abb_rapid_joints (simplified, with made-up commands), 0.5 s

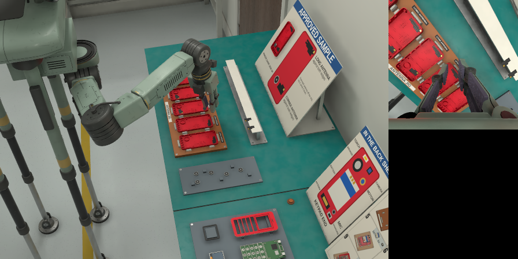R joints 85 102 -73 118 -72 87 -15, 637 -134 76, 17 11 -98, 78 -62 6, 22. Torso joints 549. Base. Camera 423 -1399 1203, 9 71 -70, 98 -17 -5
MoveAbsJ [84.6,101.5,-73.2,118.2,-72.3,87.4,-15.5], v10, fine, tool0;
g_MoveTo 22.3;
Set_torso [548.9];
Set_base [0.0,0.0,0.0];

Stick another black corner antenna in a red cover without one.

MoveAbsJ [84.0,102.2,-75.4,111.9,-75.4,82.2,0.2], v150, fine, tool0;
